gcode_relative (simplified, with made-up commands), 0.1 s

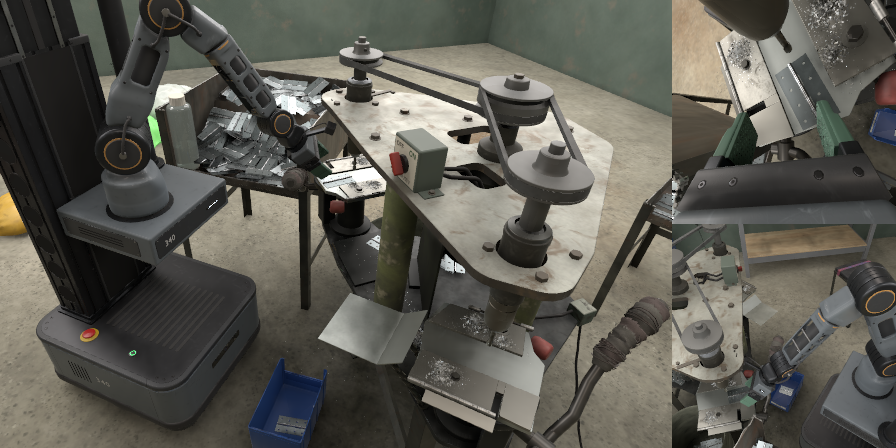R 413 320 673, 46 50 -73, 49 -83 -26, 70. Camera 856 -696 1267, -29 76 -59, 92 38 3

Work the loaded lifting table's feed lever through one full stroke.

G91 G1 X-4.4 Y-4.1 Z3.5 A1.2 B2.5 C-2.6 S69.6
